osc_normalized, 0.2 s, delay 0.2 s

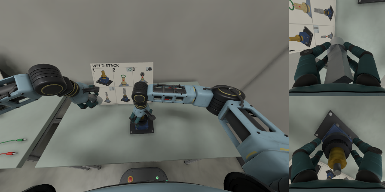R 402 0 98, 0 0 -100, -65 76 0, 76, tips 18 -46 131, 19 47 131, -19 46 131, -19 -47 131. L 451 241 233, 44 -6 -90, -90 -5 -43, 29, tips 19 23 130, 19 -22 131, -19 -22 131, -19 23 131. Base. Camera 132 -2 607, 65 -3 -75, -5 -100 0

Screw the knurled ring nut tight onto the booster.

[0.000, 0.000, 0.000, 0.001, 0.003, 0.689, -0.36, 0.000, 0.000, 0.000, 0.000, 0.000, 0.000, 0.000, 0.000, 0.000, 0.000, 0.000, 0.000, 0.000, 0.000, 0.000, 0.000, 0.000, 0.000, 0.75, 0.000, 0.000, 0.000, 0.000, 0.000, 0.000, 0.000, 0.000, 0.000, 0.000, 0.000, 0.000, 0.000, 0.000, 0.000]
